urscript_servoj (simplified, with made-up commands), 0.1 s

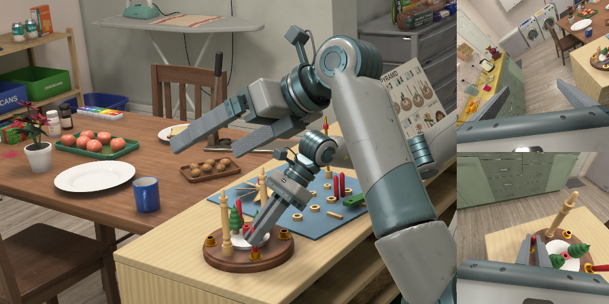R joints 44 15 -55 102 -142 68 12, 657 93 78, 44 55 -71, 78 -62 0, 12. L joints -9 74 64 129 -98 91 0, 460 554 491, 86 1 -52, -21 -91 -36, 128. Torso joints 746. Base. Camera -105 1473 876, 47 -81 -35, -88 -47 -9
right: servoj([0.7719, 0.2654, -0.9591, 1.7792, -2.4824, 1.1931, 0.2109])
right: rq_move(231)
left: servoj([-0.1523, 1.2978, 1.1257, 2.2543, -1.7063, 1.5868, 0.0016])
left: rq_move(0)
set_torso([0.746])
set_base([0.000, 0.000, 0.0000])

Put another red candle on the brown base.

right: servoj([0.7629, 0.2659, -0.9627, 1.7677, -2.4874, 1.1782, 0.2047])
right: rq_move(255)
set_base([0.000, 0.000, 0.0002])
